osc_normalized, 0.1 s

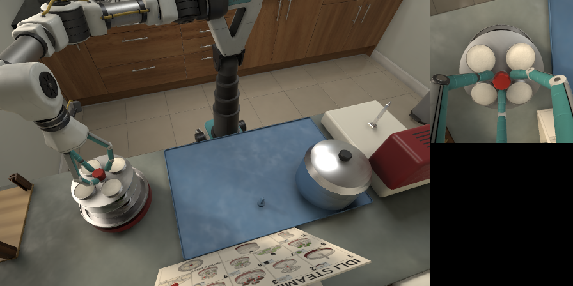R 501 -612 190, 0 1 -100, 74 68 0, 33, tips 0 -22 199, 20 12 200, -20 12 200. Base. Camera 922 -424 734, -58 21 -79, 36 93 -1

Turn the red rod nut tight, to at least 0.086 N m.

[0.003, 0.000, -0.002, -0.005, -0.003, 0.322, 0.54, 0.000, 0.000, 0.000, 0.000, 0.000, 0.000, 0.000, 0.000, 0.000, 0.000, 0.000, 0.000]
